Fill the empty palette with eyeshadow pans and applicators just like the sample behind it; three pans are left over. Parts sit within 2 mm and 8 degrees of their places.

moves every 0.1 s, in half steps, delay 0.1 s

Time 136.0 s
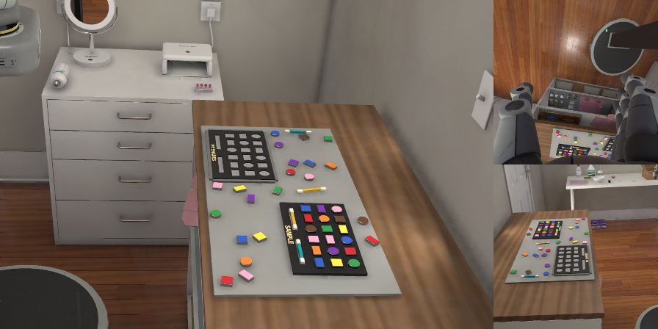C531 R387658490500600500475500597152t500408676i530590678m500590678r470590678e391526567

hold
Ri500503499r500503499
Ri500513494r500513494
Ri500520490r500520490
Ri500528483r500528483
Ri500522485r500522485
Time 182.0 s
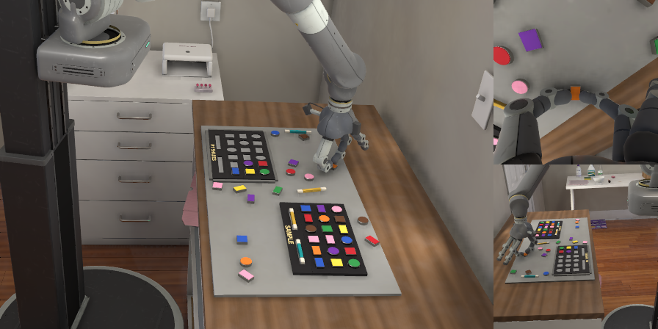C531 R577720619504600505561494579011t500481658i530625656m500515661r470625657e512581581

Rt500501498i500496503m500497497r500497503
R500498500i500493506r500493506
R500496500t500503499i500493506m500496498r500493506
R500488500t500503499i500492506r500493506
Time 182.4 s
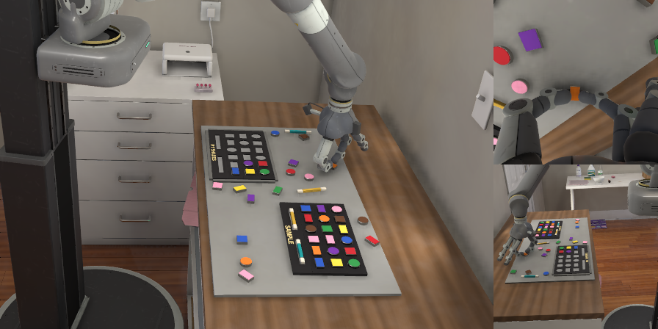C531 R577719619504600505561494579011t500481658i530620661m500515660r470619662e512581581

R496482499500502500500i500492506r500493505
R476478497500508500500i500493505r500495504
R450478494500516500500i500494504r500498501
R423482491500526500500i500495503r500497502
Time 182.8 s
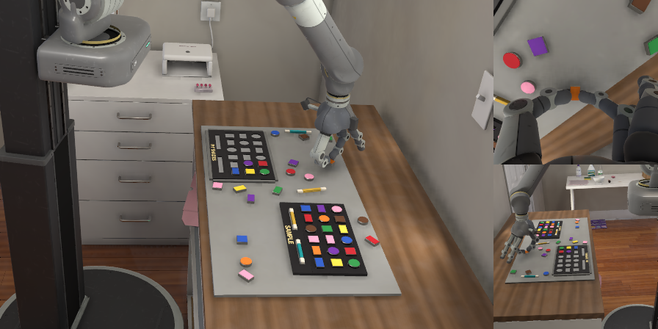C531 R573716619504600505565493576011t500481658i530612667m500515660r470614666e510577581

R401488489499536501500
R391494488499538501500
R391498488501538501500r500497502
R389500487501540501500e473446532
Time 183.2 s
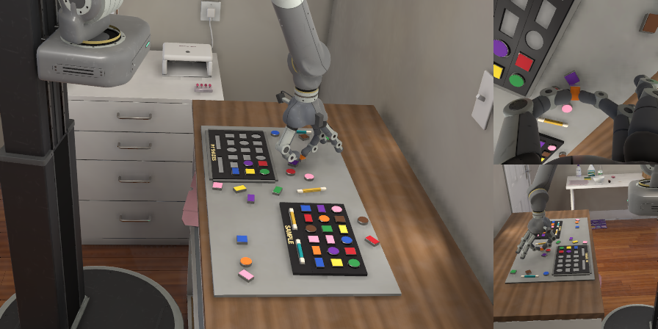C531 R549713616506600504584493554011t500481658i530608669m500515660r470611668e502559586

R391500485499540501500e476450546
R391500488499538501500e479454566
R392502489500538503500e481462584
R405506490500534503500e487476590
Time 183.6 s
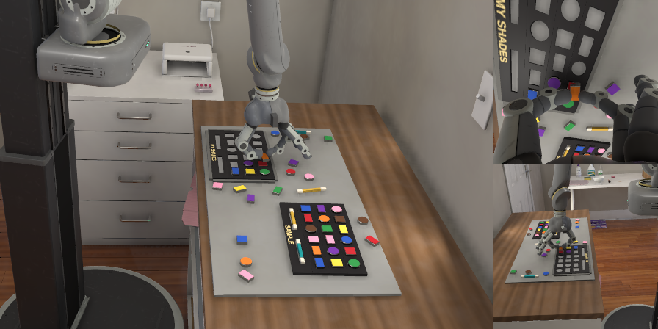C531 R524714612506600502596493526011t500481658i530608669m500515660r470609669e497549600

R422508493499528501500e493492584
R446514493499520501500e501504566
R466516495499512501500e506512547
R483512498
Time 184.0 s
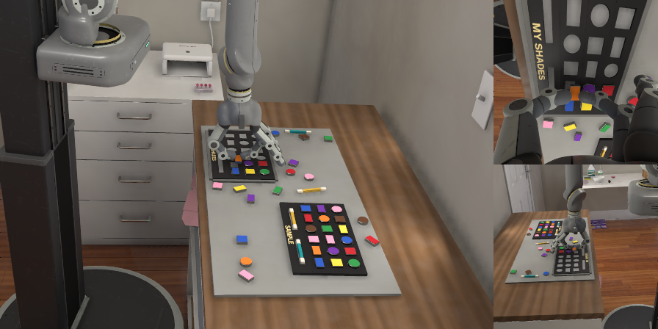C531 R512716611506600501599494511011t500481658i530608669m500515660r470609669e497549615

hold
hold
hold
R500504500i500501500
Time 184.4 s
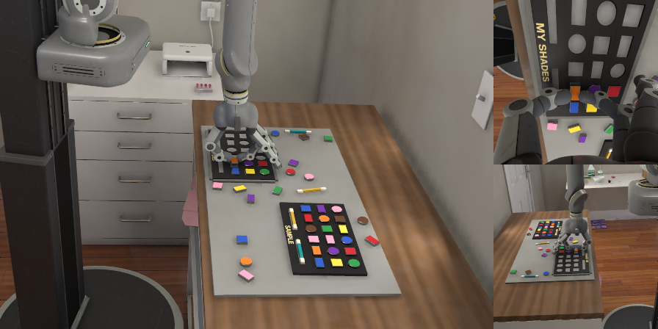C531 R511717611506600500599494510011t500481658i530608669m500515660r470609669e497549616

R500508500t500502499i500502499m500497499r500501499
R500510500i500504498r500503498
R500508500i500504497r500505497
Ri500505497m500498499r500505496
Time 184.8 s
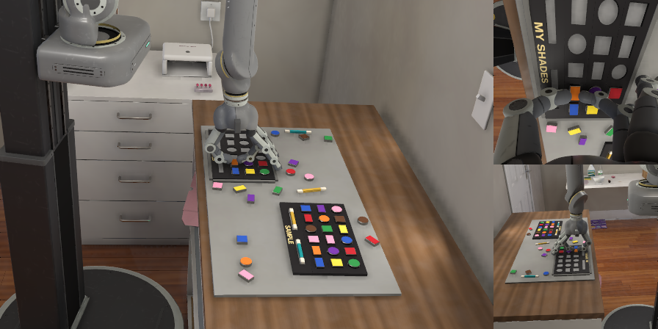C531 R511719611506600500599494510011t500481658i530612667m500515660r470612667e498551617

Ri500504497r500504497
R500500500t500501499i500503497r500503497
Ri500503497r500503498
Ri500502498
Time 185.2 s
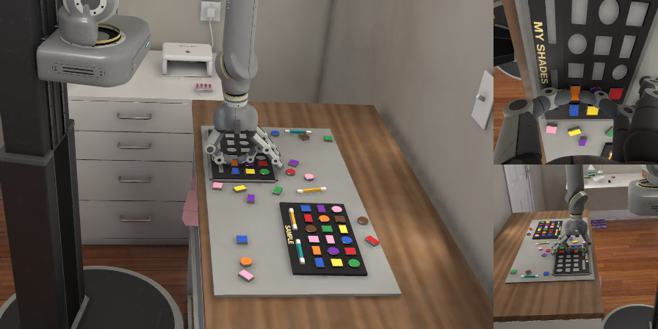C531 R511719611506600500599494510011t500481658i530616664m500515660r470616664e498551618

Rt500501500i500500501m500499500r500499501
R500502500t500499500i500498502m500501500
R500498500t500498500m500503500
R500494500t500497500
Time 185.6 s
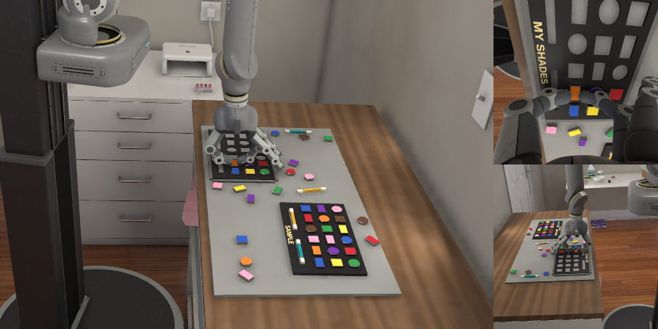C531 R511719611506600500599494510011t500481658i530616665m500515660r470616664e499552618

R499486499t500498500i500505496m500504500r500502498
R501480501500502500500t500498500i500510492m500504500r500505496
R509478517500510500500t500494500i500509493m500508500r500507494
R521478536500518500500r500507495
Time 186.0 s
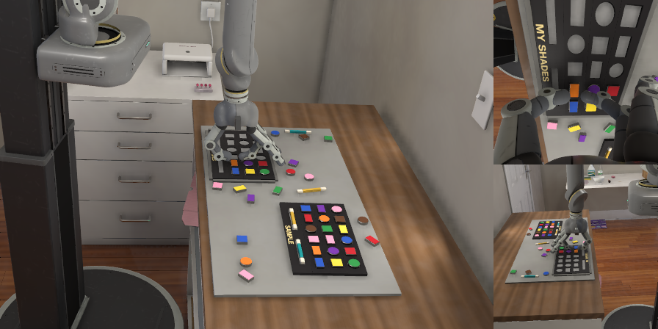C531 R512715612506600500600494507020t500477658i530617664m500521661r470619661e496548615

R534484557500528500500i500505496r500505496
R546490574500538500500i500505496
R548496581500542500500i500505496
R549500582500542500500i500504496
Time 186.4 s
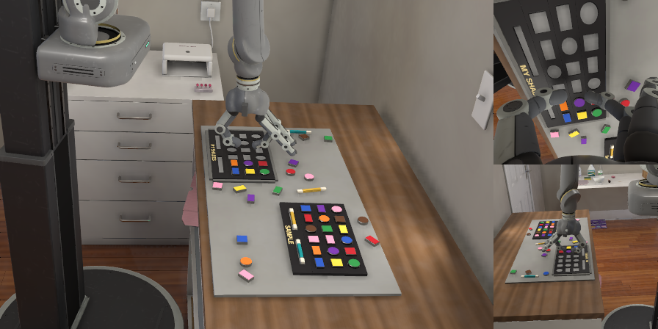C531 R521712627506600498598494481029t500473658i530622660m500525661r470625657e494547620

R549500582501540499500
R548500581501540499500
R549500579500540500500e506522541
R548500578500540500500
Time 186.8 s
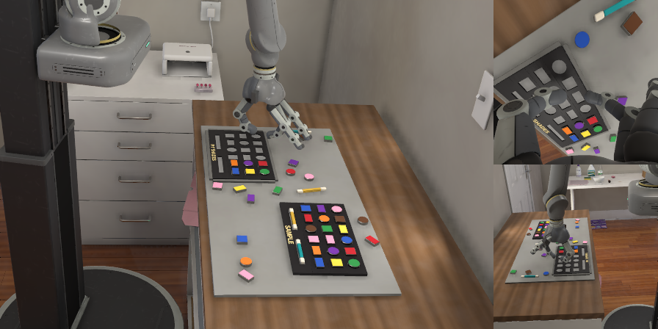C531 R530712642505600497589494454030t500473658i530624657m500525661r470625657e495550628

R542504569501536499500
R536508558501530499500
R525510540501520499500
R516508524500512500500
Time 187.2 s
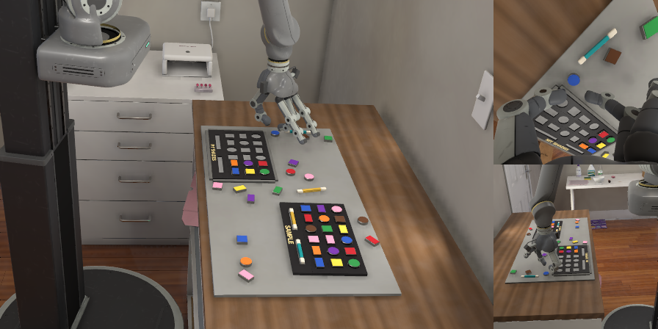C531 R538714657504600496574494433030t500473658i530625657m500525661r470625657e496556636

hold
R501500501
hold
R500500500
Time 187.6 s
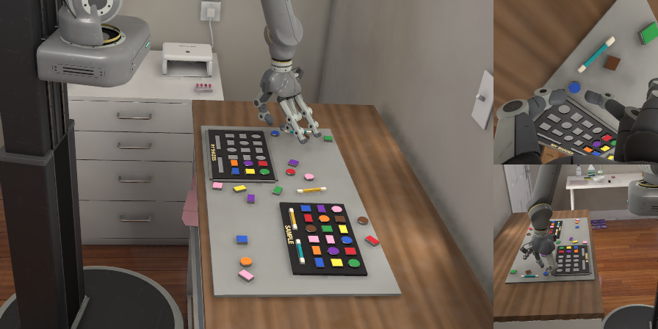C531 R540714659504600496572494431030t500473658i530625657m500525661r470625657e497558639

R500502500
R500512500
R500522500
R500524500
R500518500t500505500m500495500
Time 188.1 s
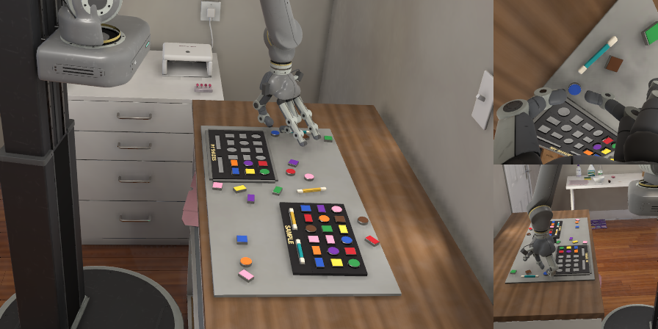C531 R540718659504600496572494431030t500473658i530625657m500525661r470625657e498561640

hold
R500502500t500505500m500494500
Rt500503500m500494499
Rt500503500m500494500
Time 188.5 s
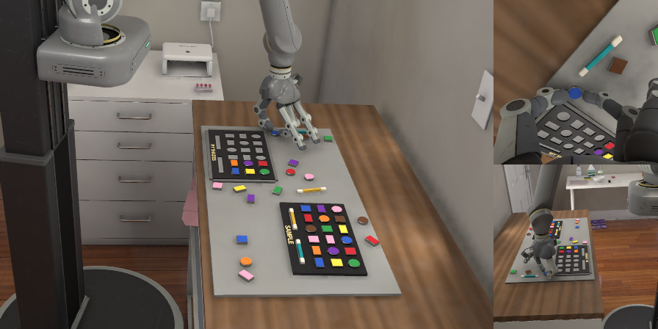C531 R540720659504600496572494431020t500477658i530625657m500520661r470625657e499562640

R500500500t500503500m500495500
Rt500499499i500499501m500498499
Rt500500498i500495505m500496497r500497503
Ri500493506r500494505
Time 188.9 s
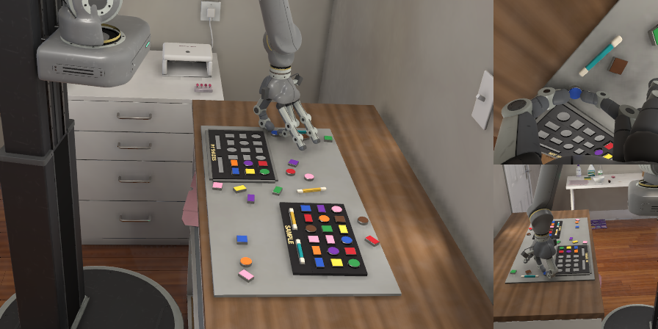C531 R540720659504600496572494431017t500477659i530624657m500517661r470624657e499562640

R500496500t500504499i500493506m500495498r500493506
R500488500t500504499i500494504m500496499r500495504
R498480496i500494504r500498501
R494478478500486500500i500494504
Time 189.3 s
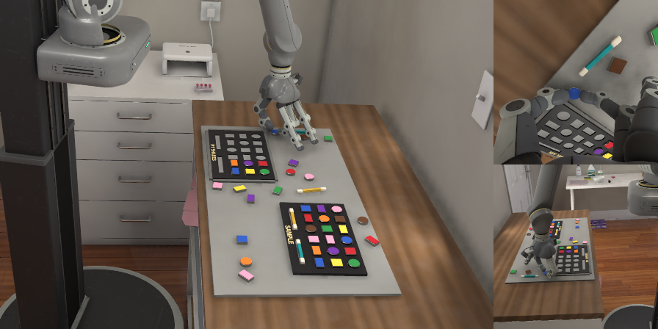C531 R540719659504600496572494431017t500477658i530617663m500517661r470616665e498561640

R486478457500470500500i500493504
R479482431500454500500
R473488412500442500500
R470496403500436500500
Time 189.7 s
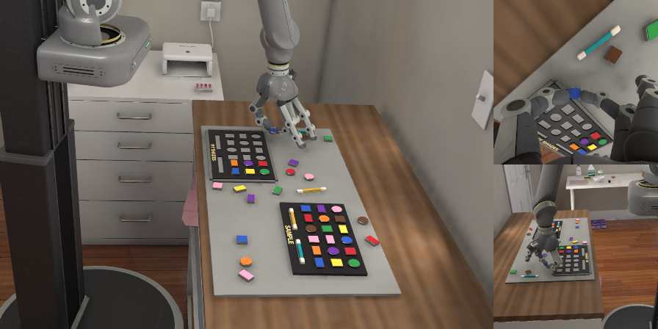C531 R536714647505600497588494452017t500477658i530608669m500517661r470610669e497554628

R470500406500436500500
R473504417501444501500
R478508430500454503500
R484514450499468501500
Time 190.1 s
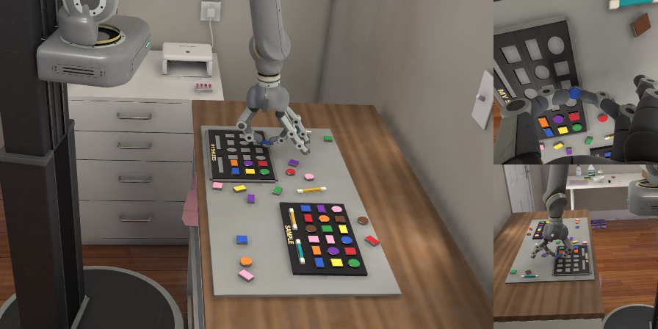C531 R531714628506600500600494496017t500477658i530608669m500517661r470610669e499551613

R491516472500480500500
R495512487499490501500
hold
hold
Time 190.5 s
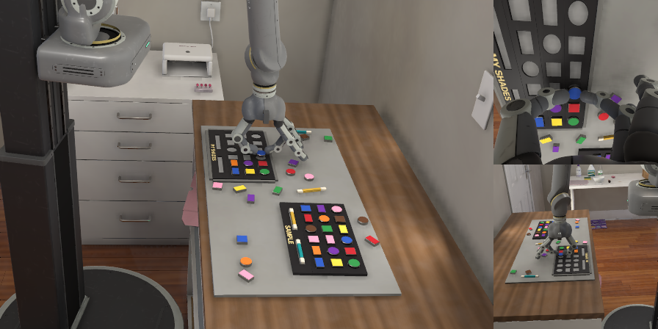C531 R529717623505600501599495510017t500477658i530608669m500517661r470610669e500553610

hold
R500504500
R500508500
R500508500501500499500
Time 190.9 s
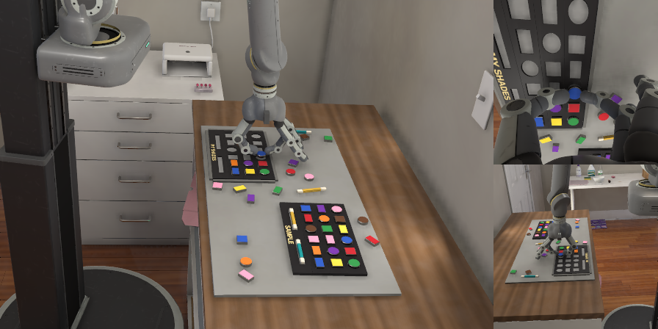C531 R529717623505600500599495510017t500477658i530608669m500517661r470610669e501554611

R500506500
R499504499
hold
hold
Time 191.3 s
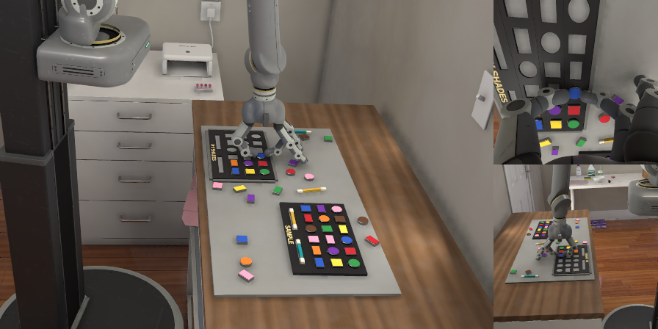C531 R529719622506600501599494510017t500477658i530608669m500517661r470610669e501554611

hold
Rt500501500m500497499r500503498
Rt500501500m500499500r500501500
Rt500498500m500502500
R500494500t500497500m500504500
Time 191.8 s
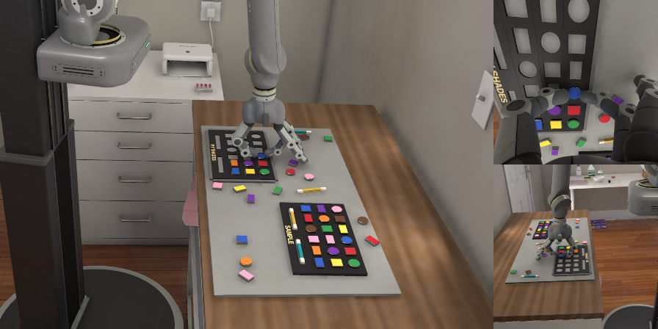C531 R529719622506600501599494510017t500477658i530608669m500517661r470610669e501554611

R500486500t500496500i500501499m500505500
R500480497t500500499i500509495r500507495
R496478477500496500500i500510494m500501499r500511492
R496480452500490500500i500510493m500500499r500511491
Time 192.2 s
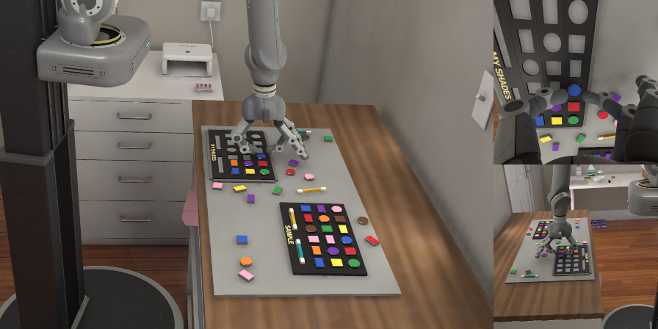C531 R529715621506600501599494511024t500475658i530615665m500522661r470616664e499551608

R495486424500486500500t500501500i500508493
R493492403500484500500i500507494r500505496
R492496394500482500500r500505496e482498393
R491498396500480500500r500505496e478504389
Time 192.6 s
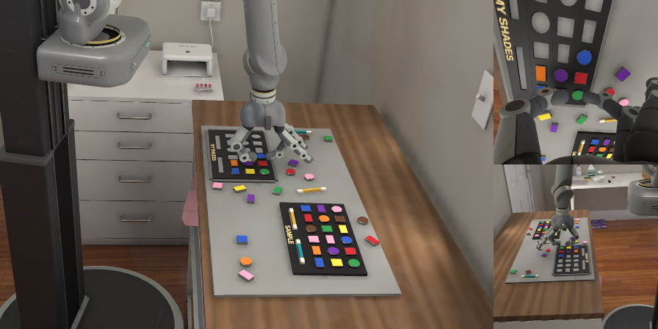C531 R528713601506600501597494523022t500476658i530623658m500521660r470622660e496549590

R490500394500482500500r500503497e471506393
R491500396500482500500e466508396
R491500396499482501500e459512398
R492500394500482500500e453516401
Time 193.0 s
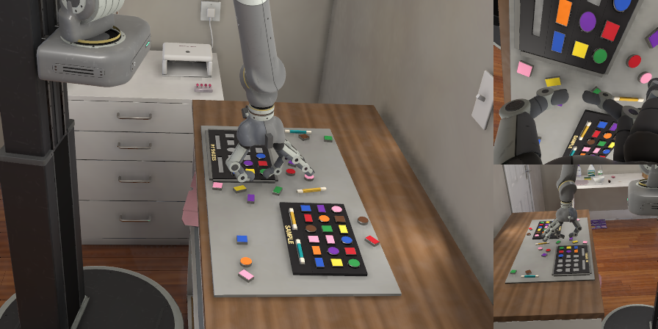C531 R526712581506600502593494536022t500476658i530624657m500521660r470624657e491550572

R491500393500482500500
R491500393500482500500
R491500396500482500500
R492500397500482500500
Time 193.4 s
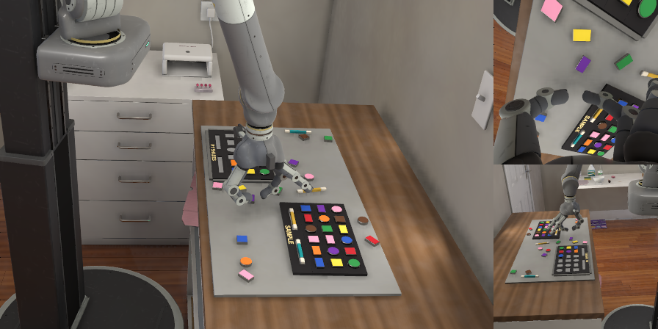C531 R524712555505600503587494550022t500476658i530624657m500521660r470625657e476555546

R491500396500480500500
R491500396500480500500
R491500396500482500500
R492500397499482499500
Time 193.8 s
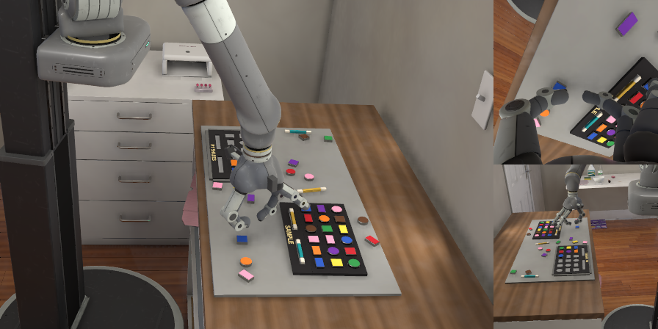C531 R522712532504600504578494562022t500476658i530624657m500521660r470625657e463562532

R492500394499482499500e452536455
R491500398500482500500e455540458
R491506410500484500500e468538467
R493510425499486499500e479534475
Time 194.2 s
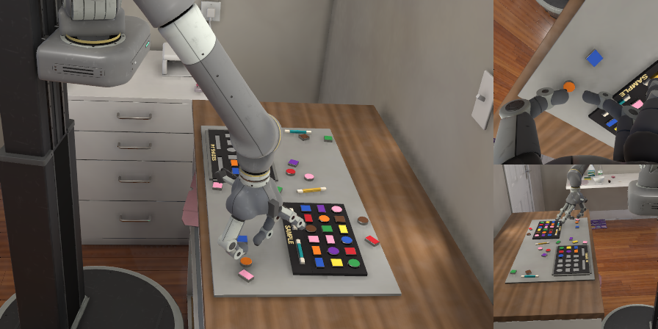C531 R520713510504600505569493572022t500476658i530624657m500521660r470625657e454570523

R497510448497490500500e488526483
R498506468497494500500e495518490
R500504486e500508497
Re501500501
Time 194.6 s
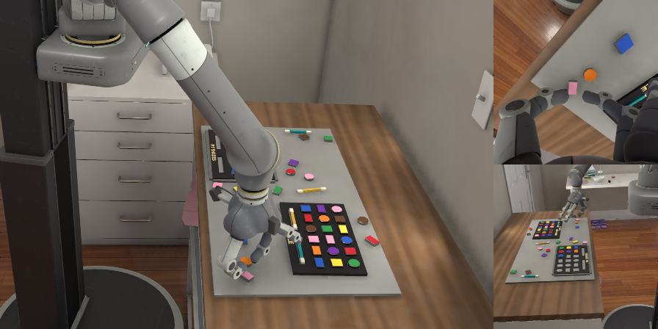C531 R520715501504600505565494576022t500476658i530624657m500521660r470625657e452575520

R500498500500500500500
hold
hold
R500512500500504500500
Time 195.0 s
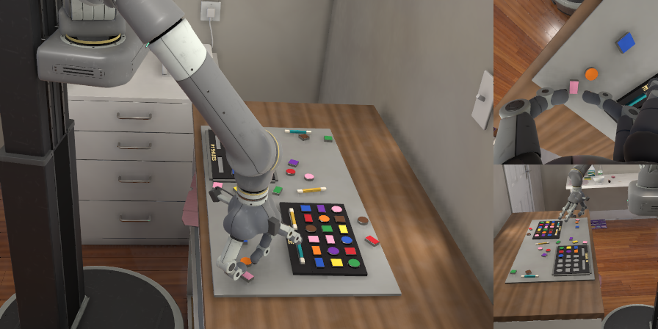C531 R520714501504600505565494576022t500476658i530624657m500521660r470625657e452574520

R500524500500506500500
R499526501500504500500
R499518501t500504500m500496500
R500510500t500505500m500495500
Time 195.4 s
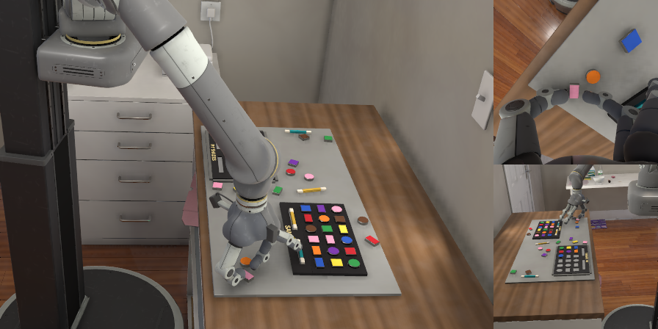C531 R520719501504600505567494574021t500476658i530624657m500521660r470625657e453577520

Rm500495500
Rt500504500m500495500
Rt500503500m500495500
Rt500503500m500495500
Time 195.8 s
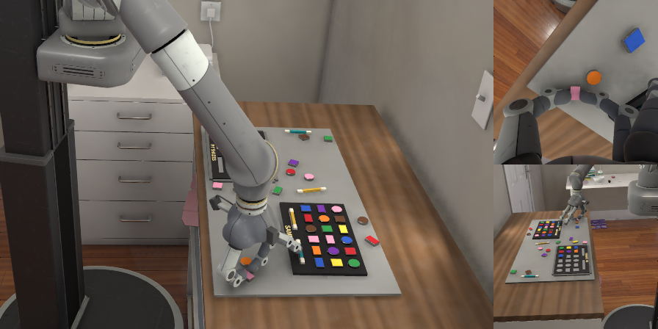C531 R520720501504600505567494574011t500481658i530624657m500515660r470625657e454578520

Rt500499499m500499499
Rt500501498i500496503m500496497r500495504
Ri500493506r500493506
R500496500t500503499i500493506m500496498r500493506
R500488500i500493505r500492506
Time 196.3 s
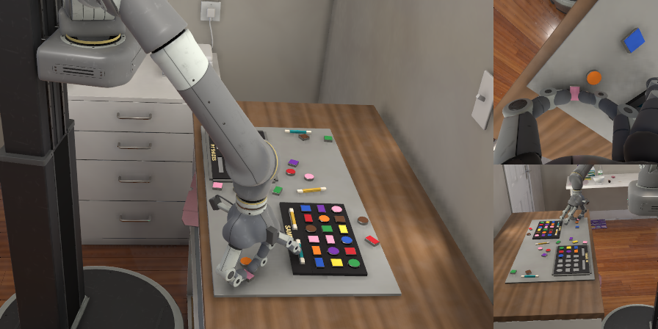C531 R520720501504600505567494574011t500480658i530621660m500514660r470621660e454578520

R499480504i500492506r500492506
R498478523500504500500i500492505r500493505
R500478547500508500500i500494504r500494504
R502482574500512500500
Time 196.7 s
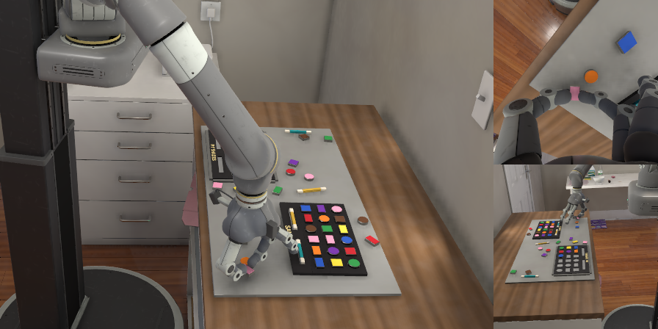C531 R520716505504600505569494572010t500481658i530611668m500514660r470611667e454572522

R502488595500516500500
R500494605500518500500
R501498608501518501500e541462541
R500500605501518501500e545468542
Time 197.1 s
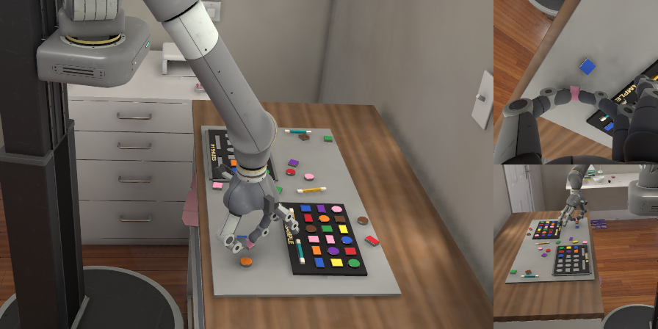C531 R520713525505600504577494563010t500481658i530608669m500514660r470609669e461562531

R500500602500518500500e551468551
R500500605500518500500
R501500608501518501500
R500500605501518501500
